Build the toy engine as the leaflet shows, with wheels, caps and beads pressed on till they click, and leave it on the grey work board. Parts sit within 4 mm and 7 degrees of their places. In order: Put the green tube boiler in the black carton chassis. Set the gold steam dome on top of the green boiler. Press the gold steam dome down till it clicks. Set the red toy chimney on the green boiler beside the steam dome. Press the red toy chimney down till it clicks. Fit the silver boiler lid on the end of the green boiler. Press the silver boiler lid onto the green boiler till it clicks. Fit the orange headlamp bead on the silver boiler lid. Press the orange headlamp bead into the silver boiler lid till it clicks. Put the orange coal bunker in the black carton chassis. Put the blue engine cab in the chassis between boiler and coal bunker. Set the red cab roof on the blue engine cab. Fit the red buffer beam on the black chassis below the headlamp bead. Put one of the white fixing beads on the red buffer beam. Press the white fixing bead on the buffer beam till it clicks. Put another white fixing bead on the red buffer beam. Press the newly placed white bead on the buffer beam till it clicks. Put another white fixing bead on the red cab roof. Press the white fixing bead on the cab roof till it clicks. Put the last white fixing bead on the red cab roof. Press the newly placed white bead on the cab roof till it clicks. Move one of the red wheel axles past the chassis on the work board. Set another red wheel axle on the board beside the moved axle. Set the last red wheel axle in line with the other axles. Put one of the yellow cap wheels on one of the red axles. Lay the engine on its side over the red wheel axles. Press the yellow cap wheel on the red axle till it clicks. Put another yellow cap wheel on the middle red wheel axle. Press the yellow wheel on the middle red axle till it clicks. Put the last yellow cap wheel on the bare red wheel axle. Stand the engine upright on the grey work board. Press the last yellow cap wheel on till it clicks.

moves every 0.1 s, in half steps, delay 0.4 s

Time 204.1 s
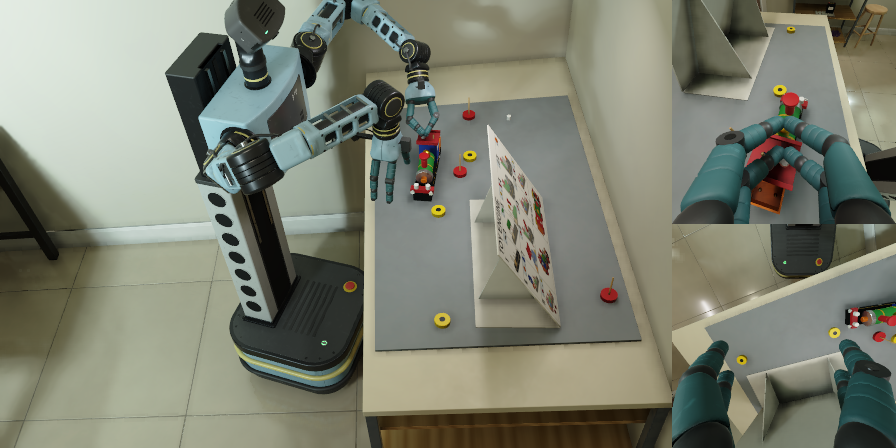C546 R495781555500600500537500593112t519434631i519566631m481566631r481434631e430729516 L520818637503565424400499496000t519506631i519493631m481494631r481507629e470768737

L600514560522450504500m500487500r500511500
L610526567521450506500t500505500m500494500r500505500
L614532571521450508500t500501500i500498500
L616536572520450510500
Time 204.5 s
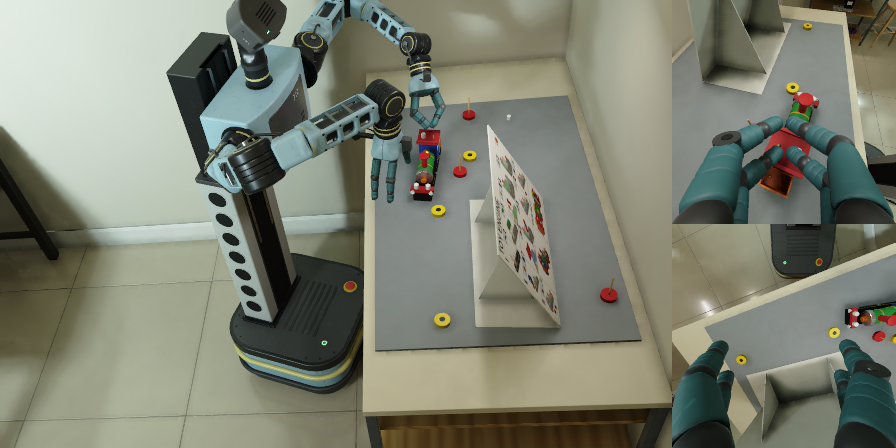C546 R495781555500600500536500593112t519434631i519566631m481566631r481434631e430729516 L526814641512569429402499482007t519512631i519489631m481489631r481513630e469767738

L618538573520450510500t500499500m500501500
L620542573520450510500r500499500
L619546572519450512500i500501500e562526461
L617546570518450513500t500499500m500501500
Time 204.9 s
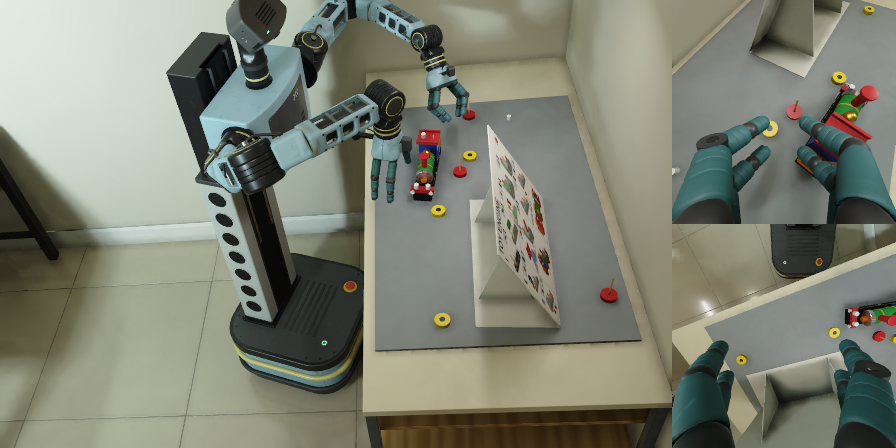C546 R496781555500600500537500593112t519434631i519566631m481566631r481434631e430729516 L543817652527577442410499456030t519523631i519477631m481477631r481523631e473769736

L611548568516450515500
L608548566516450515500
L596550559515452516500
L583550550514454515500
